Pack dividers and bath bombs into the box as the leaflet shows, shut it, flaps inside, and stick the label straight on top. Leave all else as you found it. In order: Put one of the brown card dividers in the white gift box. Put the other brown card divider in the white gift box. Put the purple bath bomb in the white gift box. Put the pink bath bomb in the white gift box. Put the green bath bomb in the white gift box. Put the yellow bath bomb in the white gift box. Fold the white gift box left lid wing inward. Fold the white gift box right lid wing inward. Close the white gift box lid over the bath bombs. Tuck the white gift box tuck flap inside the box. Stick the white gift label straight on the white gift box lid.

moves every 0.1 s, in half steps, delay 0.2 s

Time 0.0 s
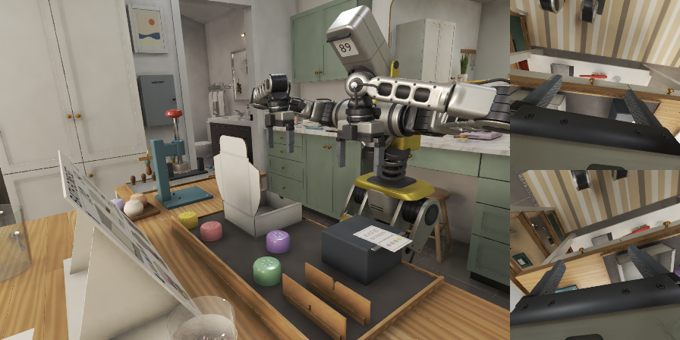C515 R522553499500600500548500412110e510510569 L568558439500600500548500412110e625519398

hold
R500496500 L500496500
R500482500e500482500 L500482500e500482500
R500466500e500464500 L500466500e500464500
R500454500e500456500 L500454500e500456500
R500448500e502454499 L500448500e498456501
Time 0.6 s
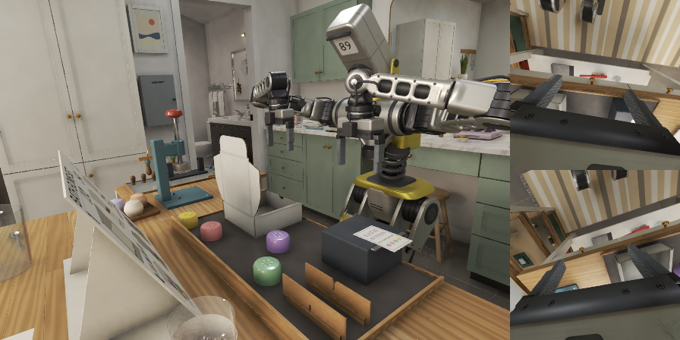C515 R521550499500600500548500412110e510509569 L568555438500600500548500412110e625518398

R500454500e502458499 L500454500e498458501
R500462500e500464500 L500464500e500462500
R500464500e500464500 L500464500e500464500
R500464500e500464500 L500464500e500464500
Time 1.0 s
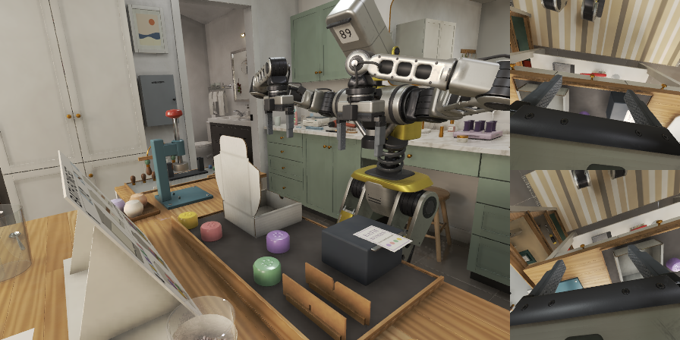C515 R522540499500600500548500412110e510499569 L568545439500600500548500413110e625508398

R500468500e498466501 L500468500e500466500
R500480500e498472501 L500480500e502470499
hold
hold
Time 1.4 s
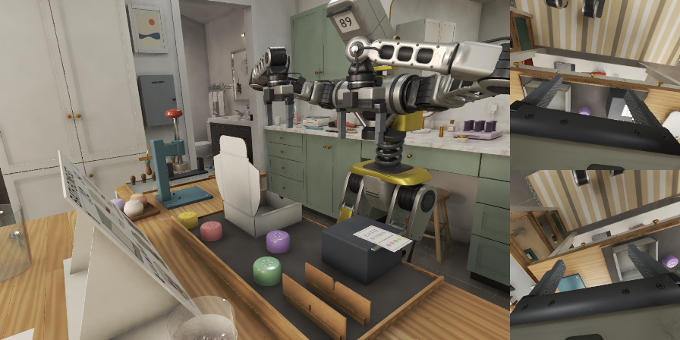C515 R522532499500600500548500412110e510491569 L568538438500600500548500412110e625500398

hold
hold
hold
hold
R504500498499500498500
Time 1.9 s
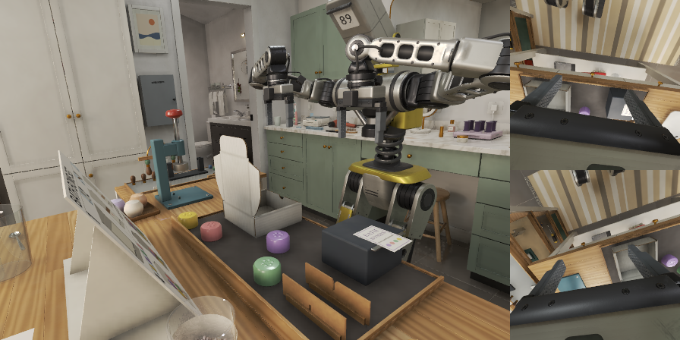C515 R522532499500600500548500412110e510489569 L568538438500600500548500413110e625499398

R511502495496502493500
R520504490494504487500
R527504487494506483500e499502503
R536502482491508478500e499500503
R542498477489510472500e498506505
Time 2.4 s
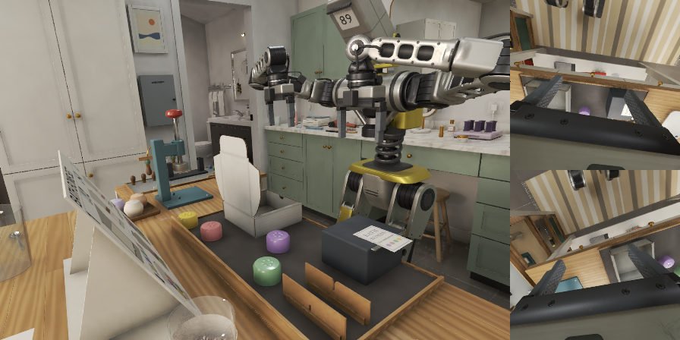C515 R524533498505600497547495412110e509490569 L568537438500600500548500413110e625498398

R549496474488514466500e497510504
R555490471485516461500e497512508
R559482466484520454500e497514508
R560472464486524449500e496516506
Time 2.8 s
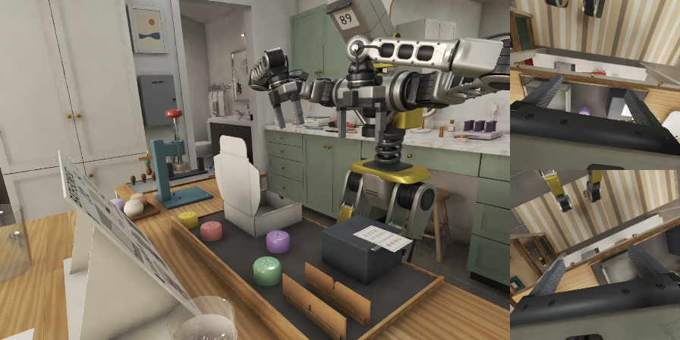C515 R533533493525596489537480409110e509491570 L568538438500600500548500412110e625498398

R558460458486528444500e496516506
R553448454488532439500e496518511
R545438451490536434500e497518508
R532426447493540430500e497520508
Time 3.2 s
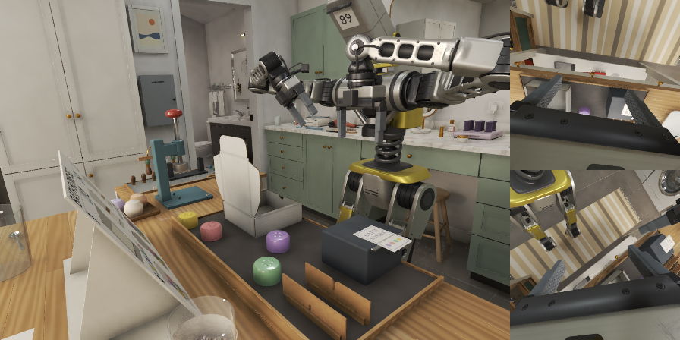C515 R546526485555579472509461408110e508494572 L568537438500600500548500413110e625498398

R513418445496544424500e496524511
R492412444499546420500e497522513
R470412443503548416500e497526513
R443420443508550412500e498526514
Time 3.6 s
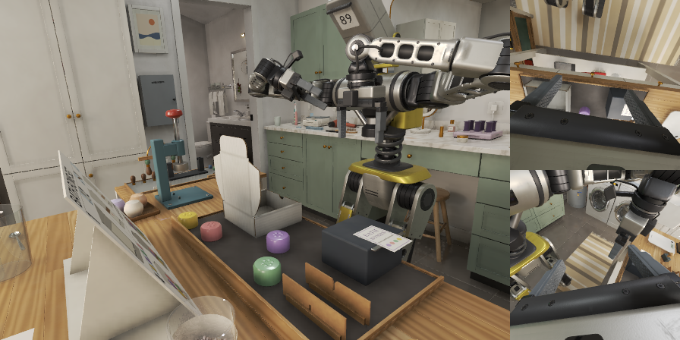C515 R553511474575541449461465415110e508498573 L568537438500600500548500413110e625498398

R418432447512552407500e499522512
R396450451518552404500e499526512
R377472458520552401500e500526513
R363500467524552399500e500530513
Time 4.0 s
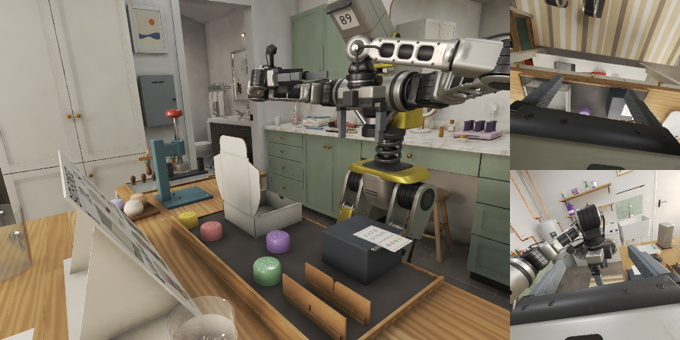C515 R542493461563498422423511437110e507503576 L568538438500600500548500413110e625498398

R361530479530550398500e502526517
R370546495529546396500e502518517 Le502500499
R389546510529542395500e503508521 Le500502500
R411544523529536395500e504500522 Le498500501
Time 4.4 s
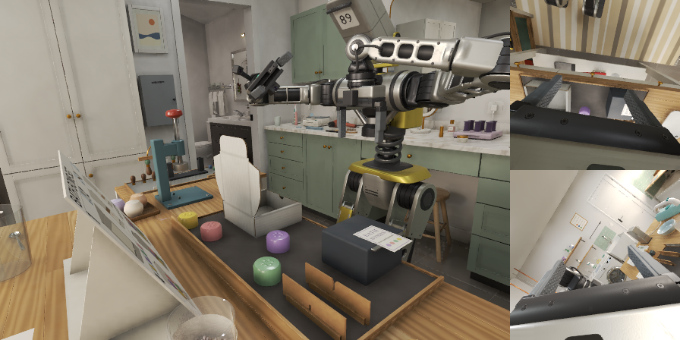C515 R514493454519484403440576475110e507508579 L568537438500600500548500412110e625498398

R432546533525534396500e505496524
R455556540526532398500e506492522
R475564545529530399500e506492522
R498566550529526401500
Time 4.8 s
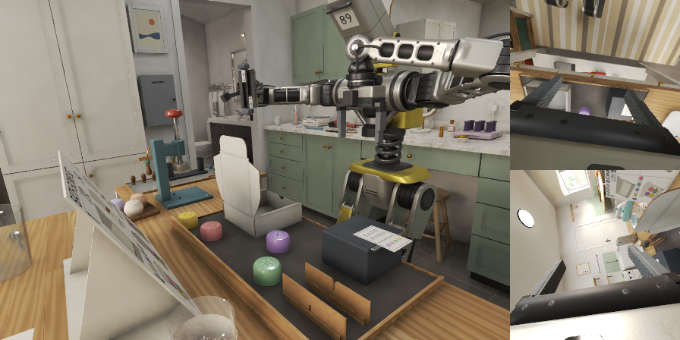C515 R493503458485505401512599503110e508508584 L568537438500600500548500412110e625498398

R516562555529526405500
R531554558534524419500
R537534562537520439500
R533514564537516457500
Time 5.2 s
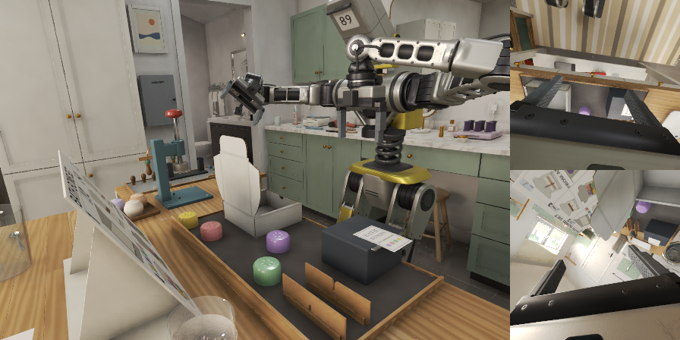C515 R492517469482540410578562512110e510507589 L568537438500600500548500413110e625499398

R532506565536514469500e505478511
R530502566535512476500e504484509
R530498566535512481500e504484509 L500500500
R530496566532512484500e505482506
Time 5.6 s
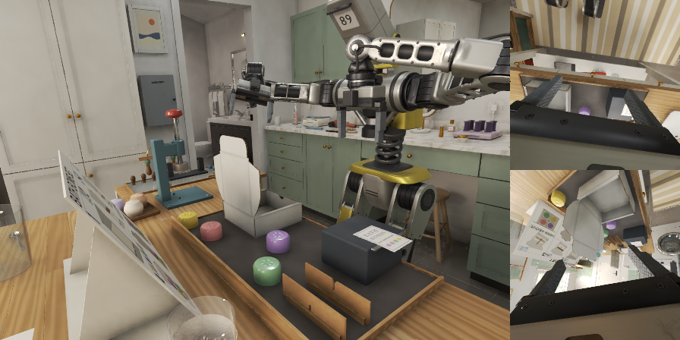C515 R499522483490568427596526511110e511502593 L568537438500600500548500412110e625499398

R529494564531510485500e506480508
R528492562530510488500e505482506
R525492559526508489500e505488506
R522492554523508493500e505488506
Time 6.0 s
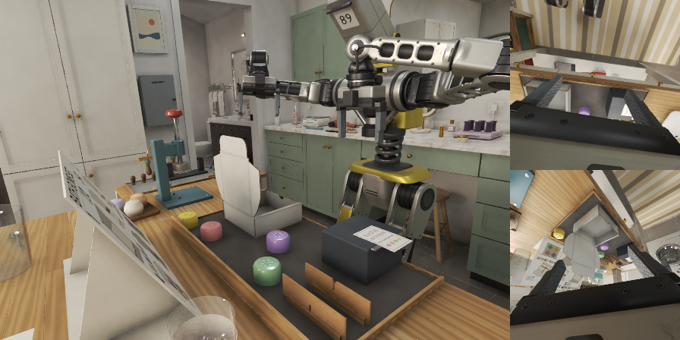C515 R506521498495585447599510507110e512499595 L568537438500600500548500413110e625498398

R518492547522506494500e504488503
R516492541518506496500e504490503
R513492536516506497500e502496504
R510492530514504497500
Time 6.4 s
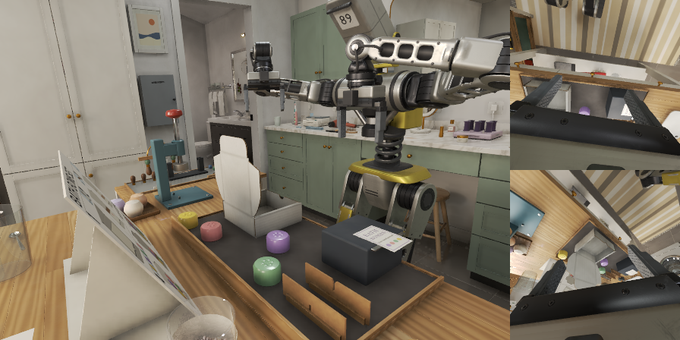C515 R511520510498593463600502501110e514496597 L568537439500600500548500413110e625498398

R508496521510502497500
R504498513
R504498507504500498500
R501498502502500499500
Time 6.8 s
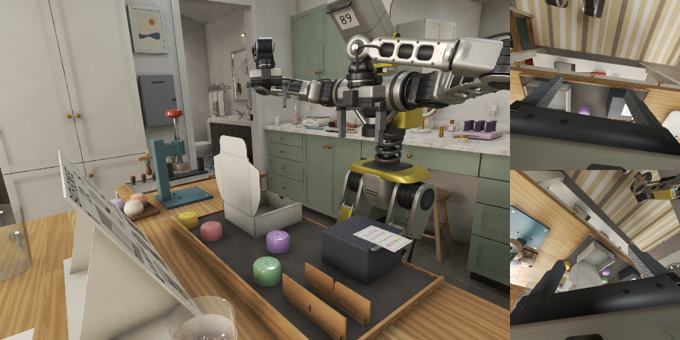C515 R513518517499596473600500498110e514495597 L568537438500600500548500413110e625498398

hold
hold
hold
B500500506
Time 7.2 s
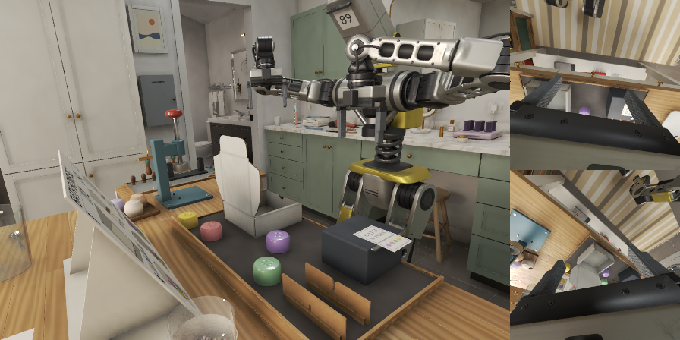C515 R514518517500597474600500498110e514495597 L568537438500600500548500413110e625498398

B500500518
B500500533
B500500547
R501500497 L502500499 B500500557
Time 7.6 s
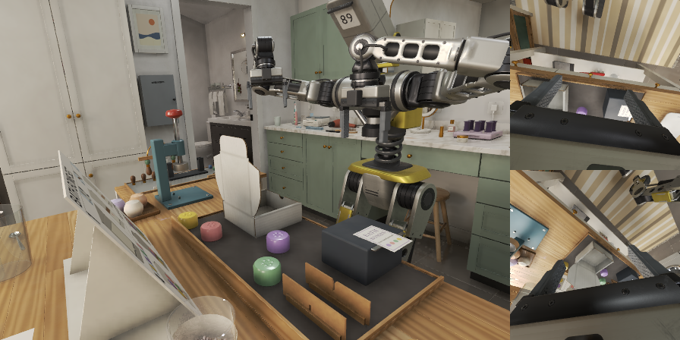C515 R514518514501597474600500502110e512495595 L571537437500600500552500414110e628498398

L502500499 B500500565
L502500499 B500500570
B500500571
B500500568
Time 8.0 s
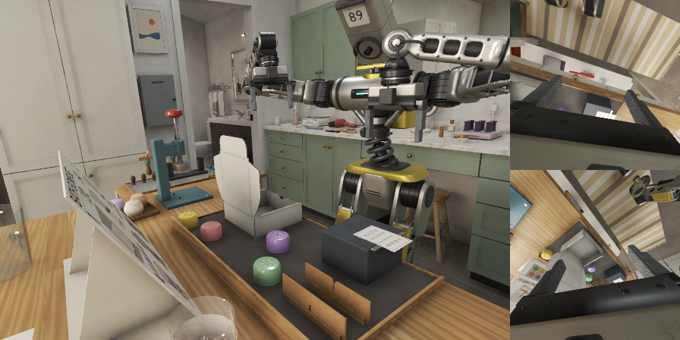C515 R518518495505597475598500520110e502495576 L588537429500600500566500425110e650498402

B500500562
B500500554
B500500543
B500500529
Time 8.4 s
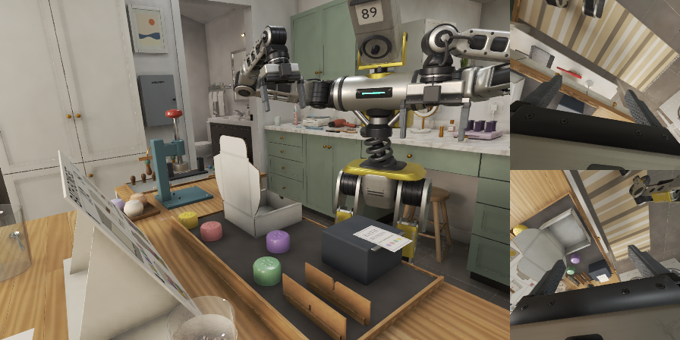C515 R526518475510597476592500539110e495495551 L608537425500600500580500440110e675498411

L498500501 B500500514
R499500503 B505500503
B518500499
B534500499
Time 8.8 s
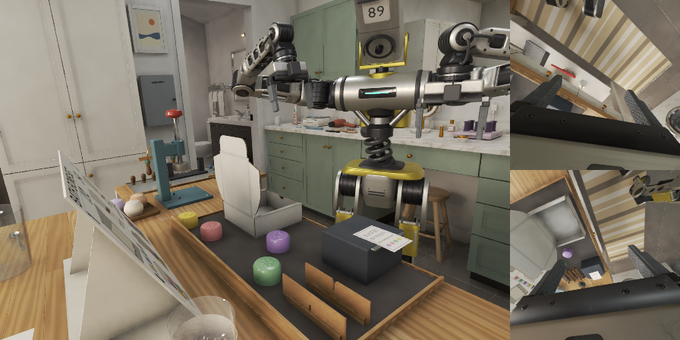C515 R530518468512597477589500546110e493495539 L616537425500600500584500446110e686498417

B547500500
B554500500
B556500500
B552500500
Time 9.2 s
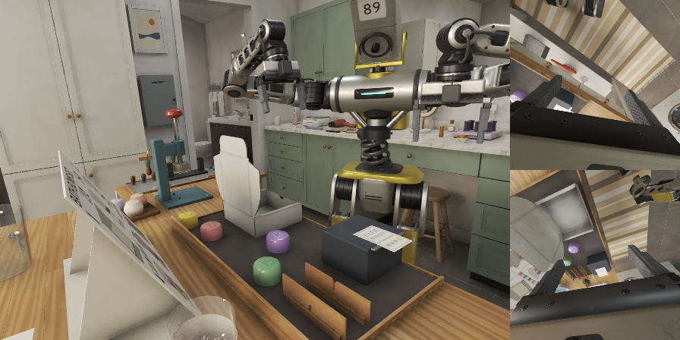C515 R521518455512597477589500545110e486495529 L607537411500600500584500446110e678498405

L500500500 B543500500
B530500500
L502498504 B514500500
B503500495
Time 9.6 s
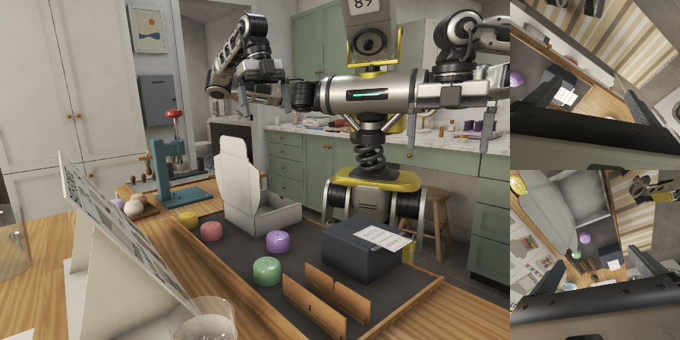C515 R509518437512597477589500545110e473495510 L594538393500600500584500446110e666498386

B498500482
R499500503 B498500465
L496500500 B500500451
R496500502 B501500440
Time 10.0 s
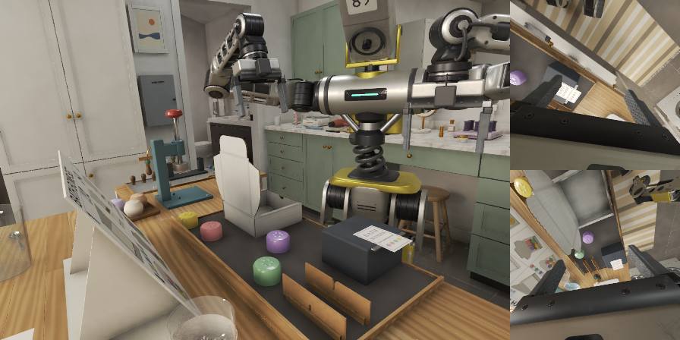C515 R507518439511597477591500542110e472495509 L590537392500600500582500443110e661498382

B501500434
B500500433
R501500502 L500500500 B500500436
B500500443
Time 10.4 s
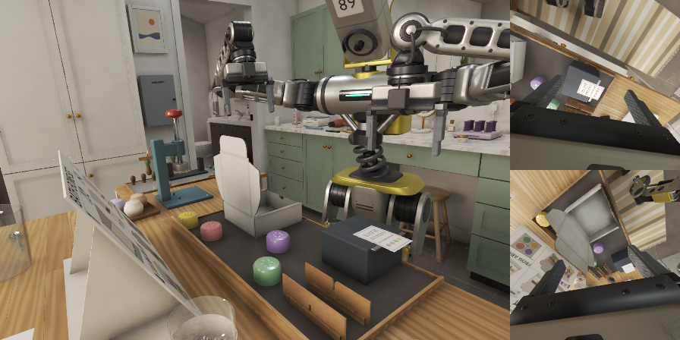C515 R498518457507597475597500525110e476495531 L571537395500600500570500429110e641498373

B501500454
R501500497 B500500468
L502500499 B500500484
R501500497 L504500498
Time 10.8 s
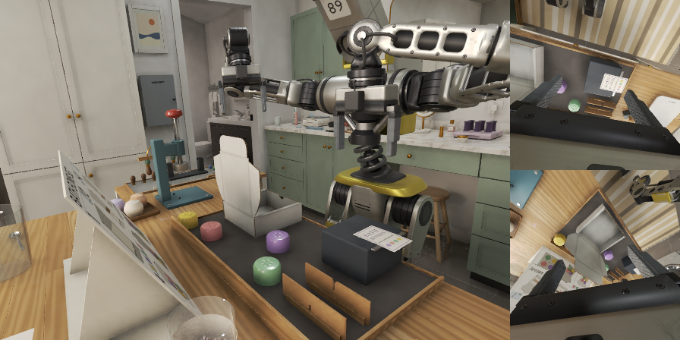C515 R494518474502596474600500509110e485495552 L556537401500600500558500418110e619498367

hold
hold
hold
R498524496494492501500 L493512481498516501500
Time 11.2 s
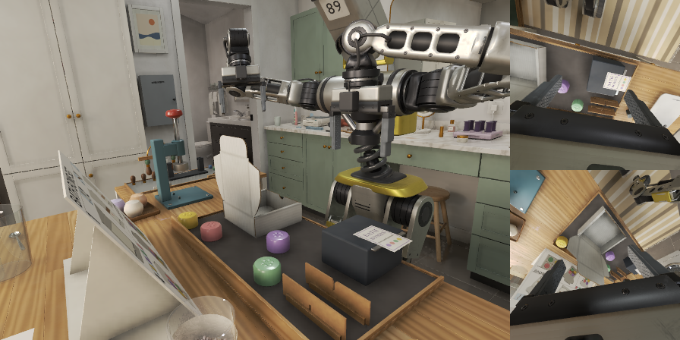C515 R494518475502597474600500507110e487495555 L555537401500600500556500417110e616498366

R495550489488484499460 L483526457499534503460
R491578482480476496460 L472540438500552504460
R491596478475470494460 L465550424498564505460
R489606478474468493460 L461556417498570505460
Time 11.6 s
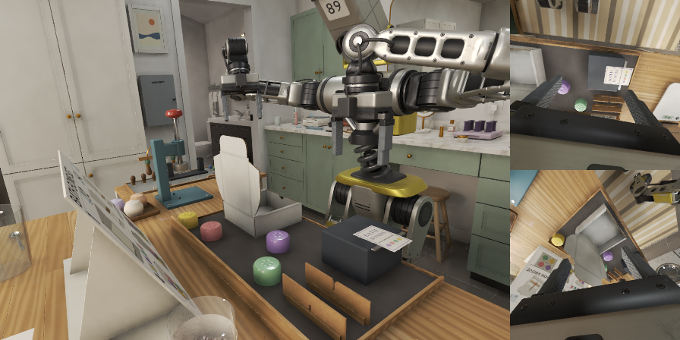C515 R493525473505595468599500515075e487499557 L552541395499600500541500409095e617500366

R489608478474466493473 L460556415499572507460
R492608479473466491500e511548522 L459554416500574509485e495518498
R493604481475468490500e508542512 L460554419500574509500
R493584486480474490500 L461552425502572508500
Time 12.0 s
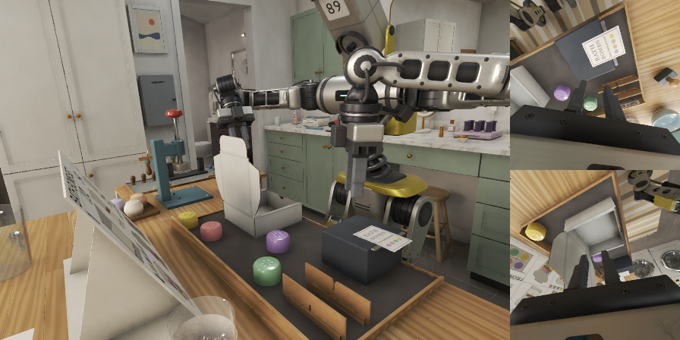C515 R491549468520586454592500540024e488512564 L544553377494600501489501401026e618507365

R495560489486482494500 L466554430501572506500
R497530495492490497500 L469558437503572505500
R501510497 L476562447503568505500
L483560466503550505500
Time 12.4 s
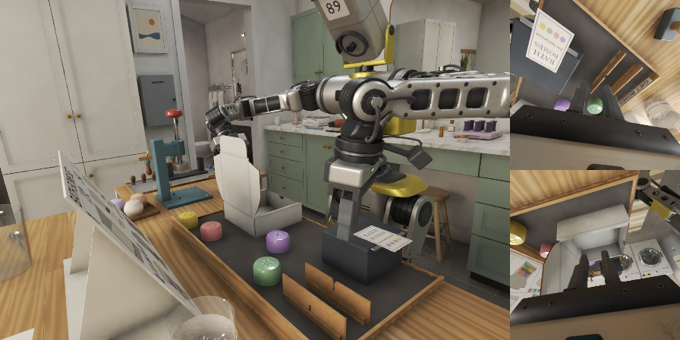C515 R490565466534578448584500555024e489520564 L537565361492599507439501421026e614511365

L490554485502528504500
L496532495499512503500
hold
hold
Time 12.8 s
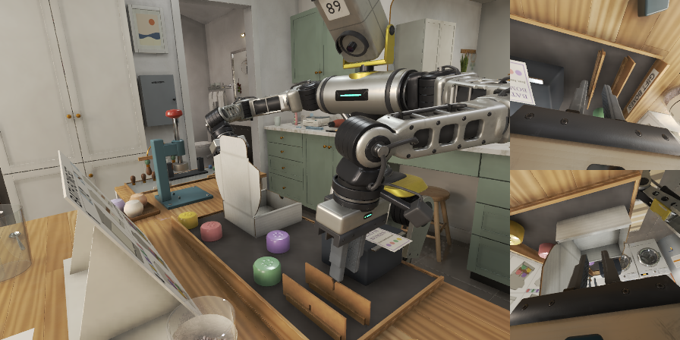C515 R490565465535578447583501556024e489521564 L534578354493599512417501444026e607517366

L499520498
L500540496
L501546497
L502536499e494508501
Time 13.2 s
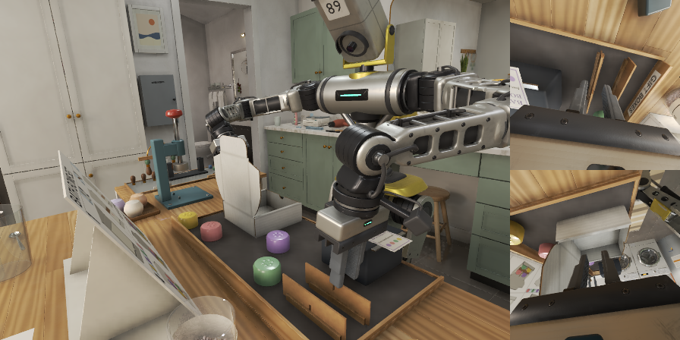C515 R490565465535578447583501556024e489521564 L534581354492599511417500445026e607518366

L500520500
hold
hold
hold
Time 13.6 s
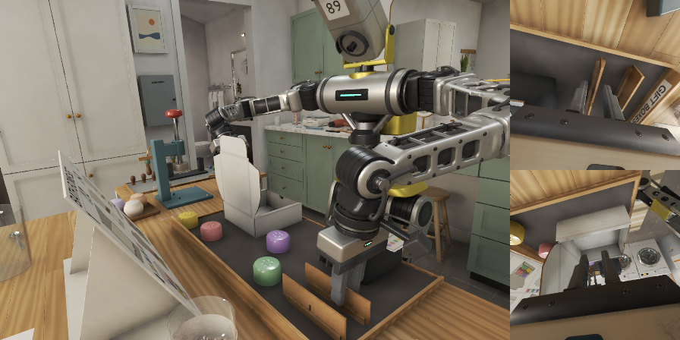C515 R490565465535578447583501556024e489521564 L534587353492599511417500445026e606520367

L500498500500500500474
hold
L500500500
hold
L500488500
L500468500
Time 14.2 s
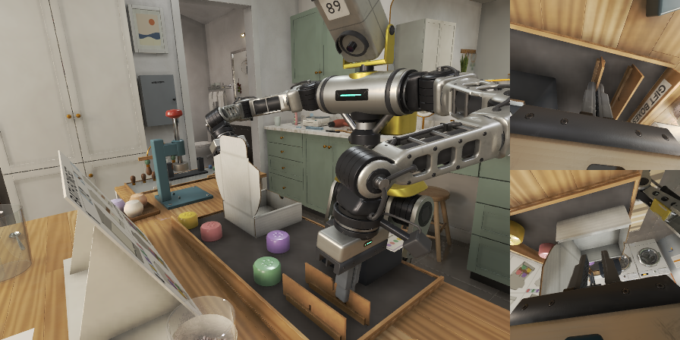C515 R490565465535578447583501556024e489521564 L534587353492599511417500445002e606520367

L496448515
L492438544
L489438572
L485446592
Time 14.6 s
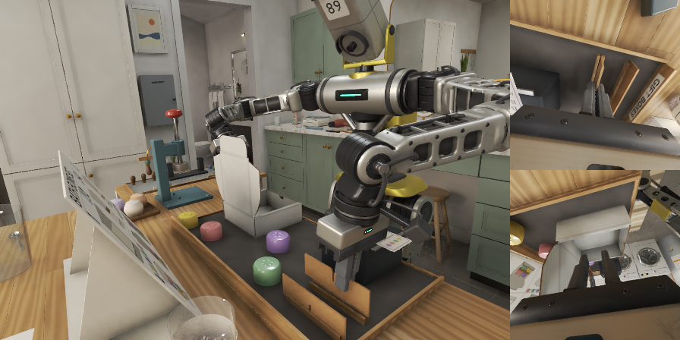C515 R490565465535578447583501556024e489521564 L534581355492599511417500444003e607518366

L483454602e485480501
L483458606502500499500e477476502
L484462608
L485466610
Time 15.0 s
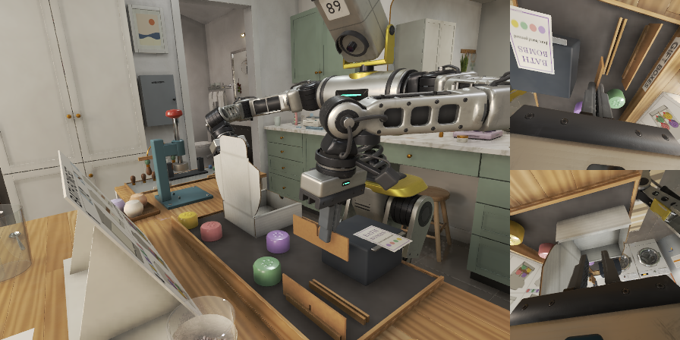C515 R490565465535578447583500556024e489521564 L530569373492599511417499444002e607514366

L487470609
L487476611
L484484613
L482492613e435488525
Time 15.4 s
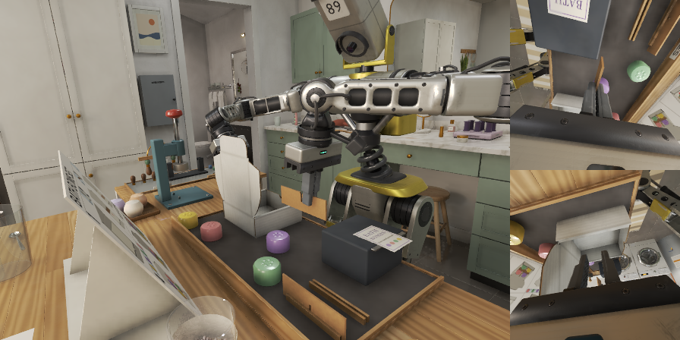C515 R490565465535578447583501556024e489521564 L527561397492599511417500444002e599511368

L473504609
L459518603
L445530592
L433538582
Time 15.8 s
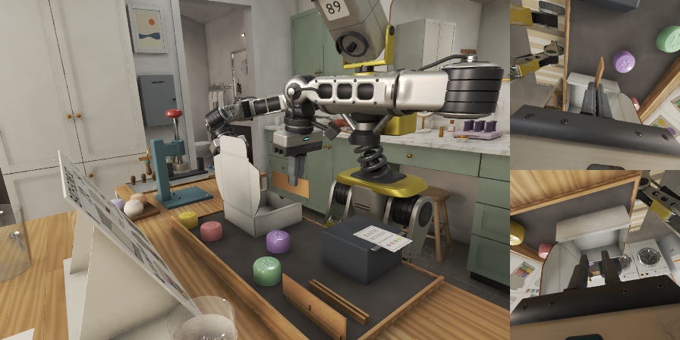C515 R490565465535578447583501556024e489521564 L522559422492599511417500444002e584509373

L434538566
L447534546
L466522526
L484508508
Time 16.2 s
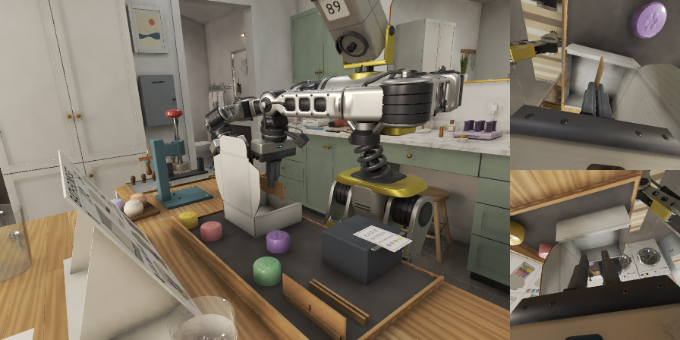C515 R490565465535578447583501556024e489521564 L509566440493599511417500444002e567513386

hold
hold
hold
hold
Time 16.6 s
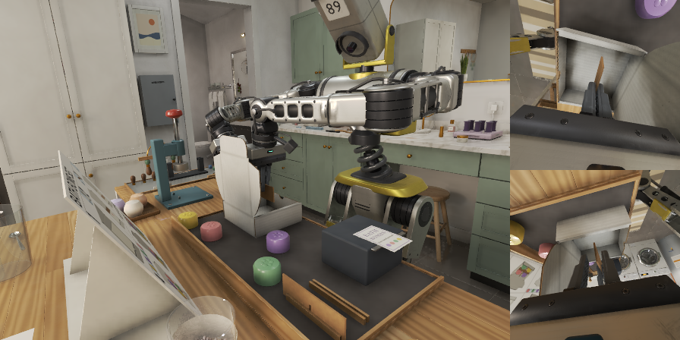C515 R490565465535578447583501556024e489521564 L504569443492599512417500444002e563515390

R503522496502500499500 L504524498e502508499
R508544489 L505550496500498500500e504520498
R514554478 L503564496e505526497
R517552472 L502562499
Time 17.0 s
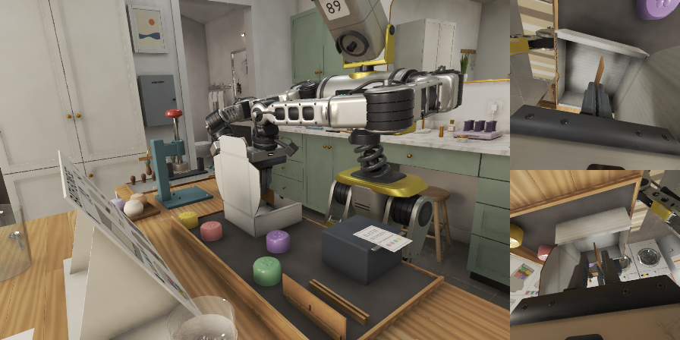C515 R490568465535578448583500556024e489521564 L505573443492599512417500444002e563515390

R519550471 L500550500
R519546471 L500538500
R517538476 L500520500
R512526483
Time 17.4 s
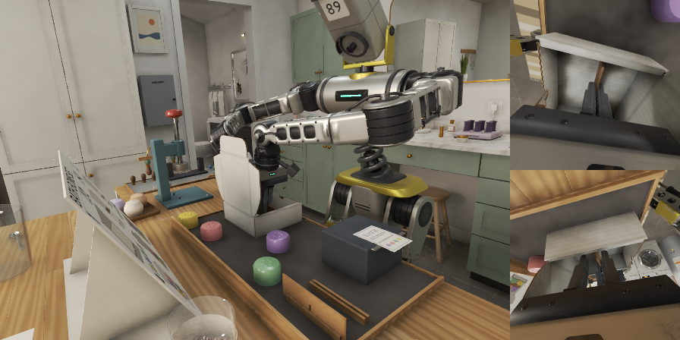C515 R494580459535578448583500556024e488527558 L505585443492599512417500444002e564521390

R506514490
hold
hold
hold
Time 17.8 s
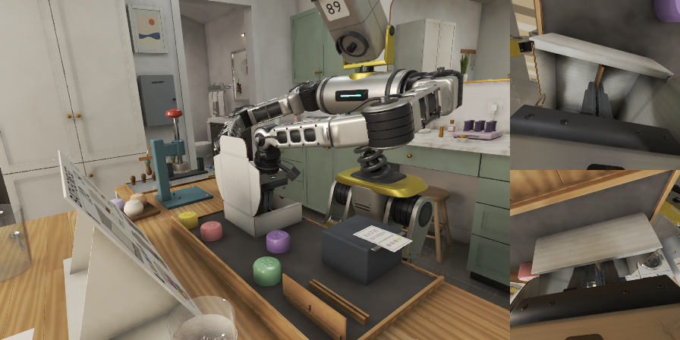C515 R497585455535578448583500556024e487530555 L505586443492599511417500444002e564522390

R500500500500500500477
hold
hold
hold
L500502500500500500524
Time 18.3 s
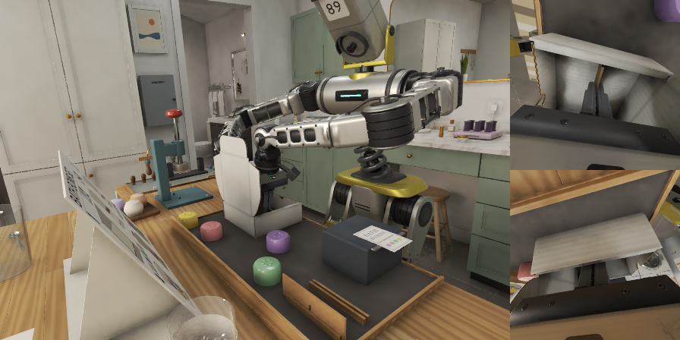C515 R497585456535578448583500556002e487530555 L505586443492599511417500444002e564522390

hold
hold
hold
L500486500
L500464500
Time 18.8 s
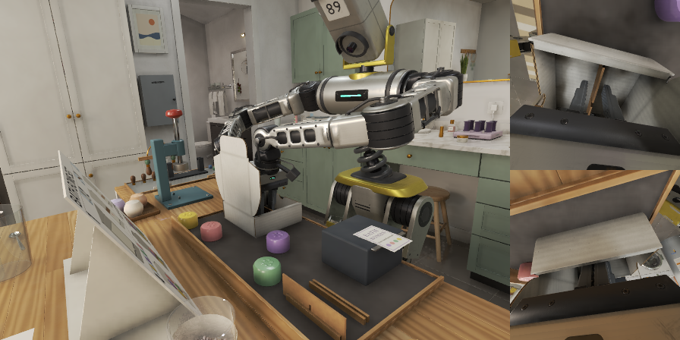C515 R497585455535578448583500556002e487530555 L505587443492599511417500444026e564523390

L513448494
L538442482503500501500
L562448463
R500500500 L580460445503500501500
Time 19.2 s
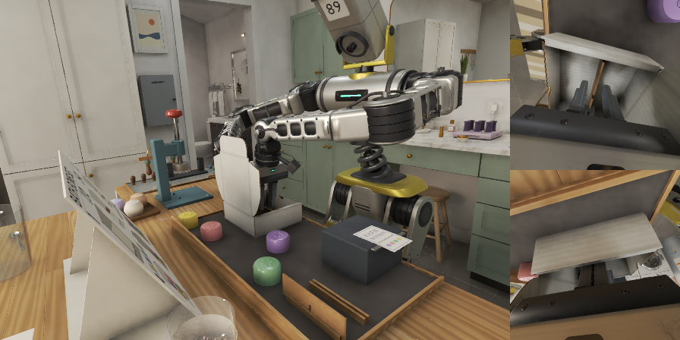C515 R497585455535578448583500556002e487530555 L506580442492599511417500444026e565519389

L584470430505500502500e596484433
L577478416506500504500e610486437
L558484405506500504500e614492446
Re497494499 L538488395508502503500e603496465
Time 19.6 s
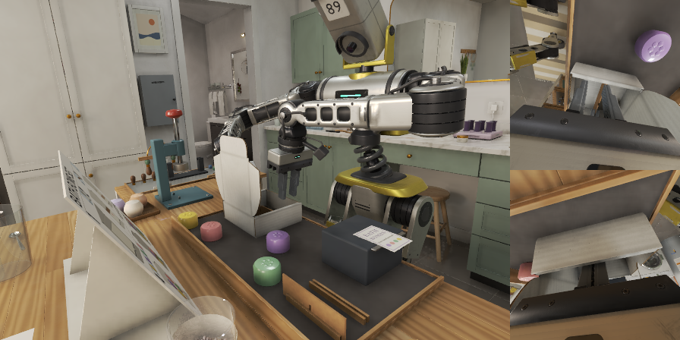C515 R496585456535578448583500556002e488530555 L522571431490599514417500444026e581515375

L516488387509502505500
L501492384509500505500
L489498383509500505500
L483498384507500505500
